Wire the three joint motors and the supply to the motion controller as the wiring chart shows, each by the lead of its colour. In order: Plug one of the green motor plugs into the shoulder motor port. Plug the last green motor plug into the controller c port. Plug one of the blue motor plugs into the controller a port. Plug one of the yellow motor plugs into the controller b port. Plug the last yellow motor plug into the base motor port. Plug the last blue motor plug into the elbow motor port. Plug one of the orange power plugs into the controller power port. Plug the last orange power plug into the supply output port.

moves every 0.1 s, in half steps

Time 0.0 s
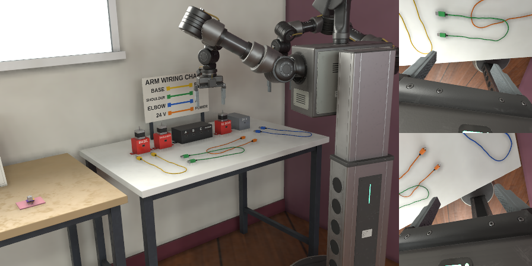C515 R601591778500600500595500530110e661510784 L512594717500600500595500530110e500502661

hold
B500500502
B500500506
B500500511
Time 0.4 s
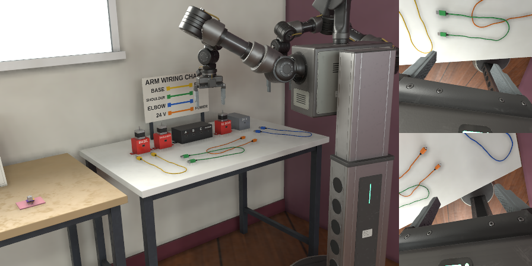C515 R600591778500600500595500531110e660510784 L512594717500600500595500531110e500502660

B500500517
B500500524
L499500498 B500500529
R499500498 B500500534
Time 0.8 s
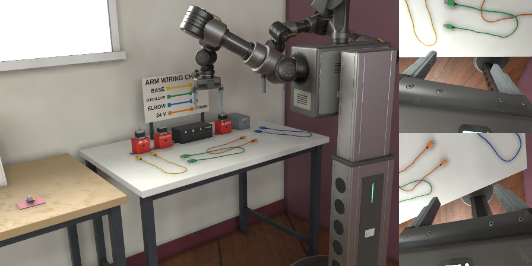C515 R592591773500600500592500539110e653510785 L509594705500600500592500538110e502502650

L501500497 B500500539
B500500544
B500500549
B500500554
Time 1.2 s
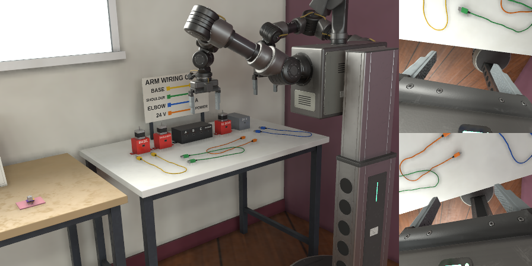C515 R578591764500600500586500551110e638510784 L506594685500600500586500551110e506502630

B500500559
R499498498 B500500562
B500500566
L501498497 B500500570
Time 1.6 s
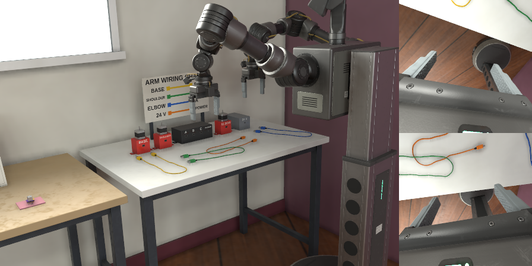C515 R562591749500600500574500567110e618510780 L506594658500600500575500567110e517502604

R502500499 B500500574
B500500576
B500500579
B500500580
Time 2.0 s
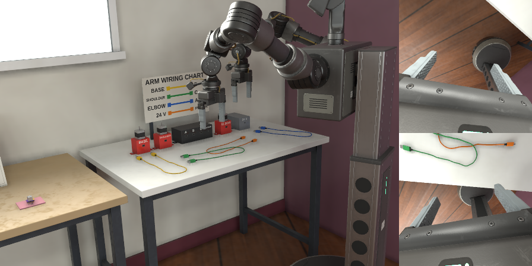C515 R547591727500600500557500582110e594510770 L514594624500600500557500582110e537502576

B500500581
B500500583
B500500584
B500500586
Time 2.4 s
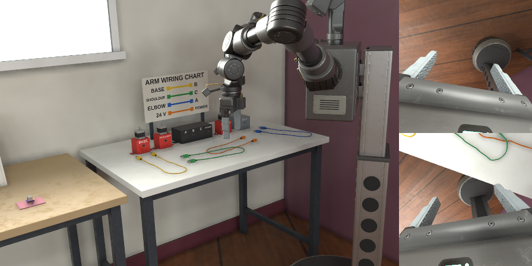C515 R537591699500600500534500594110e572510753 L531594592500600500534500594110e565502551

L502500499 B500500586
B500500585
B500500586
B500500582
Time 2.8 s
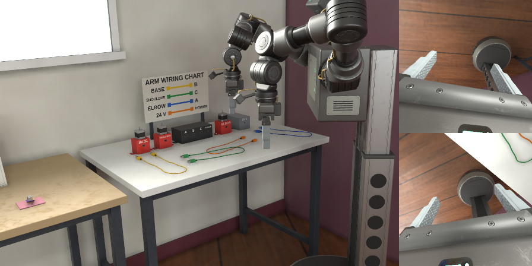C515 R534591670500600500509500600110e554510731 L556594564500600500509500600110e600503533

B500500583
B500500580
B500500579
B500500576
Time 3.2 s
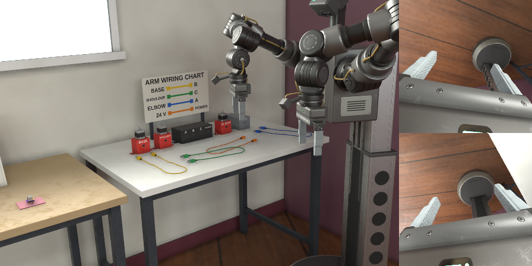C515 R539591642500600500484500599110e543510706 L586594545500600500485500599110e636503526

B500500574
B500500570
L499498503 B500500566
B500500563
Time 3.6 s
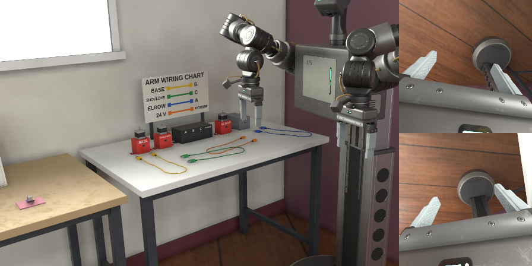C515 R548591620500600500464500593110e539510682 L614594535500600500464500593110e668503526

B500500559
B500500554
L498500501 B500500549
B500500544
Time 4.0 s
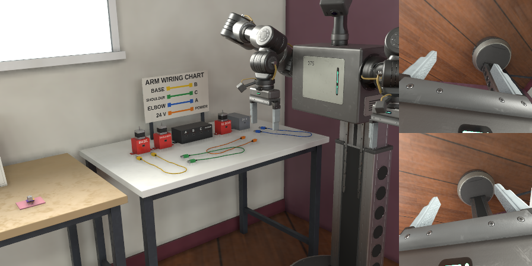C515 R558591604500600500449500586110e539510664 L637594531500600500450500586110e692502532

B500500540
B500500535
R498500501 B500500529
L498500501 B500500523
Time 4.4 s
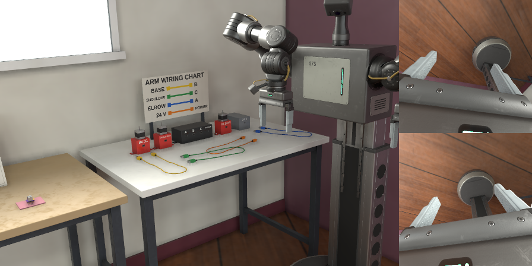C515 R566591596500600500441500581110e541510652 L651594531500600500441500581110e707502537

B500500517
R498500504 B500500511
B500500506
L498498501 B501500500
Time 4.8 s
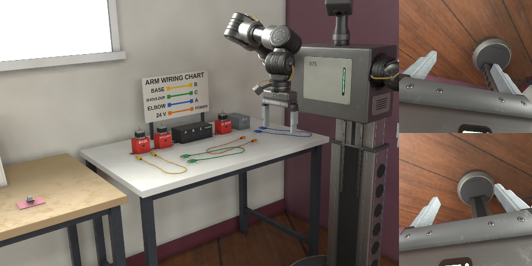C515 R568591594500600500439500579110e541510648 L655594531500600500439500579110e712502540

B502500490
B505500478
L496500501 B507500467
R494502502 L493500500 B510500456
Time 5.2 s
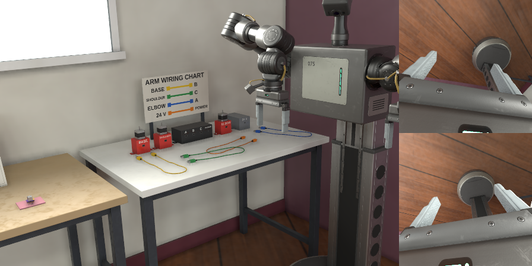C515 R560591598500600500445500583110e538510653 L643594530500600500445500583110e703502535

B512499448
R497500502 B514499439
L497500502 B515499433
B517499429
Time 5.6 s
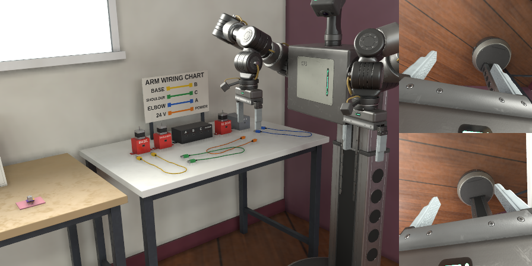C515 R542591613500600500462500592110e531510670 L609594530500600500462500592110e671502524

B518499426
B518499422
R499500503 B518499420
L499498503 B517499424
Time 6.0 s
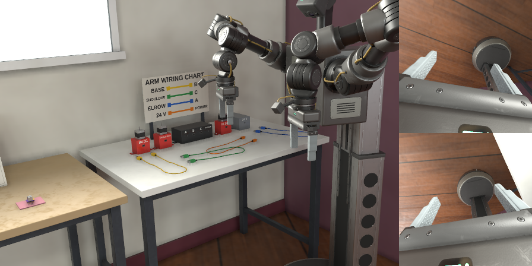C515 R523591636500600500484500599110e527510694 L570594539500600500484500599110e629502519

B517499426
B516499431
B515499436
B513499446
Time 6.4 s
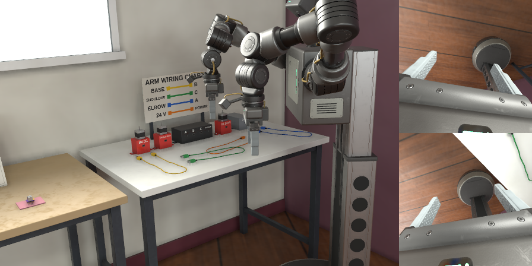C515 R513591659500600500505500600110e528510715 L538594555500600500505500600110e591502523

R502498499 B511499453
L504498499 B508499463
B506500475
R505498497 L505500497 B504500486
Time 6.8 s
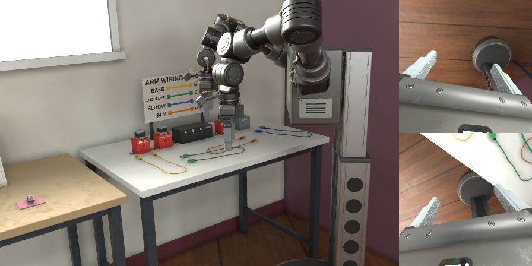C515 R509591671500600500515500599110e530510727 L524593565500600500515500599110e571502528

L504502495
R502500496
hold
R500500500
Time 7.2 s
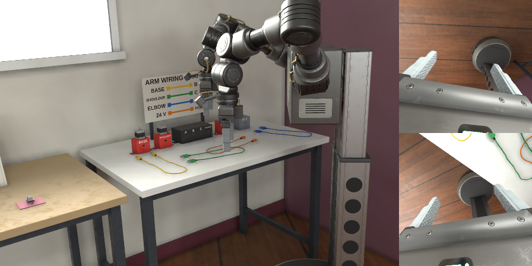C515 R509591671500600500515500599110e530510727 L524594564500600500515500599110e569502529

hold
hold
hold
hold
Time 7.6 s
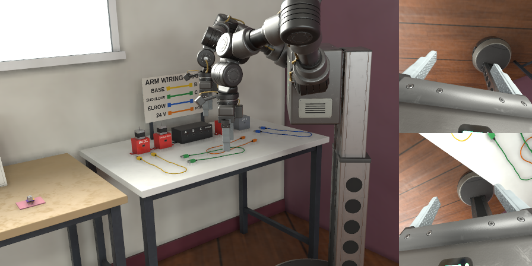C515 R509591671500600500515500599110e530510727 L524594564500600500515500599110e569502529

R499504503500512500495e503494501
R497508507501526502480e506488501
R493516512501548504500e510480501
R491524515501568504471e508484502
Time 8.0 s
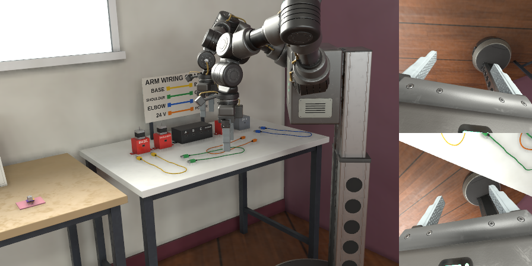C515 R508594672498600501541500591083e531507727 L524594564500600500515500599110e569502529

R491528520502584503500e498506504
R491528523503590505477e489520505
R489532524505594504500e492516498
R489532524505594504483e491520497
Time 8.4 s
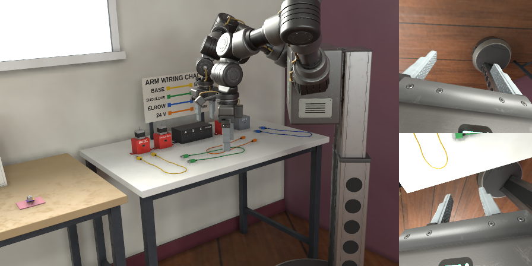C515 R506600677498600505589500546046e530509727 L524594564500600500515500599110e569502529

R493532522504594502500e494516494
R493530522506594501496e492518495
R493530522506592501500e491520494
R493532522507594500500e492522498
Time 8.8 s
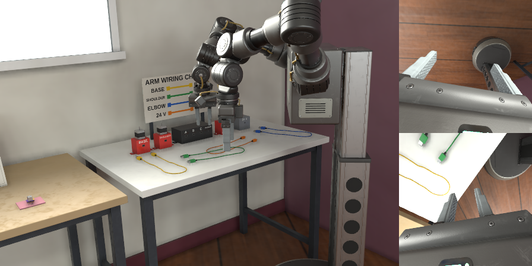C515 R504607682502600510598500478037e528514726 L524594564500600500515500599110e569502529

R493532522506594498500e488530503
R494530520505594497500e488528508
R494532520505594497500e488530515
R493532519503594498500e487534520
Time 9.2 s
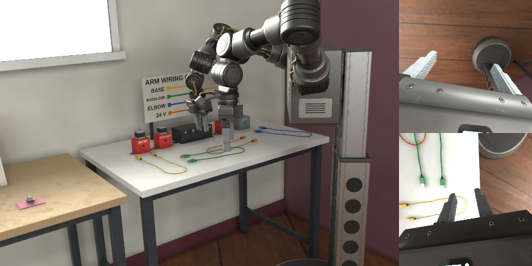C515 R503613685511599509567500425037e526520728 L524594564500600500515500599110e569502529

R493530519502592496500e490528528
R493530519501592494500
R492530517501594494500
R492532517501592494500
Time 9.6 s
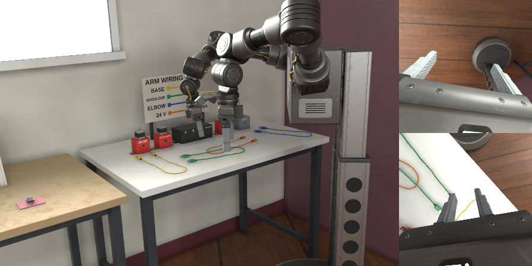C515 R501620689518598499495500400037e523528735 L524594564500600500515500599110e569502529

R489532517498594494500
R491532515497594495500
R491532515497594495500
R489530517497592495500
